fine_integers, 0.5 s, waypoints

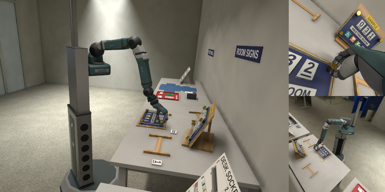R 356 -492 50, 0 0 -100, 49 -87 0, 18, tips 15 29 124, 23 63 126, 6 61 125. Base. Camera -488 -1464 606, 55 79 -28, 83 -56 5
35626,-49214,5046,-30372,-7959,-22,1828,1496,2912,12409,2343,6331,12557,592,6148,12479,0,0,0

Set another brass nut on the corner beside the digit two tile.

35700,-49298,4720,-30414,-7941,15,377,1598,3653,12219,2274,5794,12389,650,5842,12382,-14,0,-5
